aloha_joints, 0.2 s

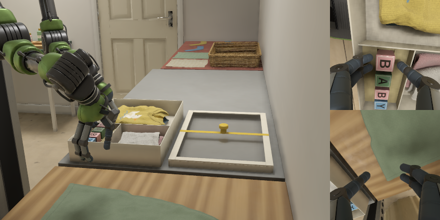R joints 35 39 50 39 -99 78, 606 -505 140, 0 0 -100, -34 -94 0, 61, tips 0 -39 145, 12 38 146, -12 39 146. L joints -49 16 76 -32 -68 -123, 472 -143 72, 0 0 -100, 100 3 0, 49, tips 0 34 145, 12 -33 146, -12 -32 146. Torso joints 729. Base. Camera 1002 -1363 560, -22 92 -32, 97 23 -3
[-0.851, 0.279, 1.332, -0.564, -1.180, -2.154, 0.39, 0.000, 0.034, 0.145, 0.012, -0.033, 0.146, -0.012, -0.032, 0.146, 0.611, 0.689, 0.875, 0.680, -1.735, 1.365, 0.48, 0.000, -0.039, 0.145, 0.012, 0.038, 0.146, -0.012, 0.039, 0.146, 0.729, 0.000, 0.000, 0.000]

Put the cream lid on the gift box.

[-0.846, 0.273, 1.407, -0.547, -1.238, -2.198, 0.43, 0.000, 0.035, 0.145, 0.012, -0.034, 0.146, -0.012, -0.034, 0.146, 0.611, 0.690, 0.875, 0.680, -1.735, 1.365, 0.48, 0.000, -0.039, 0.145, 0.012, 0.039, 0.146, -0.012, 0.039, 0.146, 0.729, 0.000, 0.000, 0.000]
